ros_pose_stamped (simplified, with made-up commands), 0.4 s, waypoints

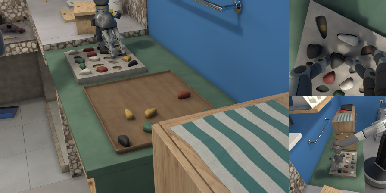R 764 -42 51, 0 0 -100, -37 -93 0, 34, tips 0 -30 176, 30 95 176, 0 28 178, -30 94 176. Base. Camera -622 -1006 628, 78 44 -45, 46 -88 -5
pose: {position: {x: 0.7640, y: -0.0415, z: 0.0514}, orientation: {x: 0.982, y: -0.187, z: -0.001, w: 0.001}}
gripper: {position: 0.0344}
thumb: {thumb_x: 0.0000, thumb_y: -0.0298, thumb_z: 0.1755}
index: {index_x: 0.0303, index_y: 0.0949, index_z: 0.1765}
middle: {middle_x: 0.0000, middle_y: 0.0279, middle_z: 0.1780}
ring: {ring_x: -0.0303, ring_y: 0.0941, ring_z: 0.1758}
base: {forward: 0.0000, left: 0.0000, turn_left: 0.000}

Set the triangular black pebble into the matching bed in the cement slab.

pose: {position: {x: 0.7641, y: -0.0416, z: 0.0533}, orientation: {x: 0.982, y: -0.187, z: -0.001, w: 0.001}}
gripper: {position: 0.0484}
thumb: {thumb_x: 0.0000, thumb_y: -0.0400, thumb_z: 0.1756}
index: {index_x: 0.0303, index_y: 0.1018, index_z: 0.1725}
middle: {middle_x: 0.0000, middle_y: 0.0366, middle_z: 0.1780}
ring: {ring_x: -0.0303, ring_y: 0.1007, ring_z: 0.1723}
